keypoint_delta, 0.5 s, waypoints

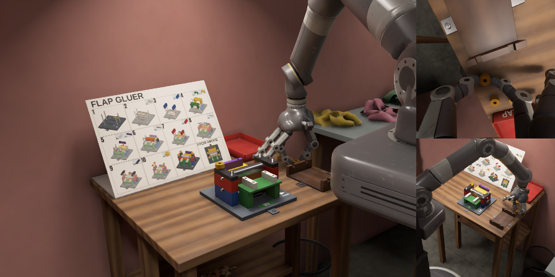R 263 524 1324, 0 100 0, -98 0 -19, 20, tips 0 -24 175, 30 122 159, 0 19 178, -30 123 158. Base. Camera 547, -1 32 95, 100 4 0

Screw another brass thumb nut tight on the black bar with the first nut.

R500450500485500497515500503t500512497i500485511m500484494r500486511 B500500500
